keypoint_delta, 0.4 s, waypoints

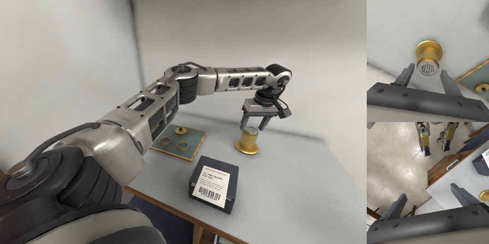R 303 85 -45, 0 100 0, -62 0 78, 110. L 276 281 458, 0 98 20, -100 0 0, 66. Base. Head 52 29. Camera 387, 0 49 87, 100 0 0

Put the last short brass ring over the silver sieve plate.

R500500500 L458462518493501494502501504 B500500500 E499500
